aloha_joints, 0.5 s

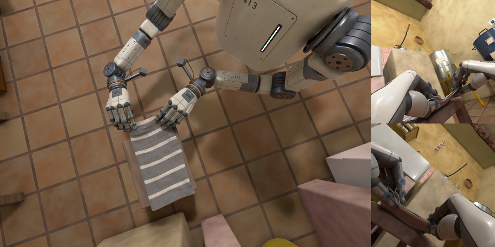R joints 6 27 -3 72 -39 66 67, 467 -152 332, 55 75 -36, 19 31 93, 0, tips 15 38 126, 22 51 126, 4 49 126, -13 47 121, -28 49 110. L joints -4 2 -62 92 -106 -58 110, 389 -94 331, 88 -20 -43, -46 -13 -88, 0, tips 15 -39 125, 22 -52 126, 3 -49 126, -12 -47 122, -27 -50 110. Torso joints 14. Camera 431 51 977, -12 -10 -99, -60 80 -1
[-0.071, 0.031, -1.080, 1.613, -1.854, -1.011, 1.921, 0.00, 0.015, -0.039, 0.125, 0.022, -0.052, 0.126, 0.003, -0.049, 0.126, -0.012, -0.047, 0.122, -0.027, -0.050, 0.110, 0.100, 0.471, -0.058, 1.255, -0.673, 1.149, 1.167, 0.00, 0.015, 0.038, 0.126, 0.022, 0.051, 0.126, 0.004, 0.049, 0.126, -0.013, 0.047, 0.121, -0.028, 0.049, 0.110, 0.014]

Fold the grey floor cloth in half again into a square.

[-0.090, 0.009, -1.096, 1.638, -1.832, -1.016, 1.963, 0.00, 0.019, -0.073, 0.109, 0.019, -0.031, 0.117, 0.005, -0.038, 0.120, -0.012, -0.048, 0.121, -0.027, -0.049, 0.110, 0.082, 0.553, -0.062, 1.323, -0.689, 1.130, 1.239, 0.00, 0.019, 0.073, 0.108, 0.019, 0.032, 0.117, 0.005, 0.038, 0.121, -0.013, 0.047, 0.121, -0.028, 0.049, 0.110, 0.014]
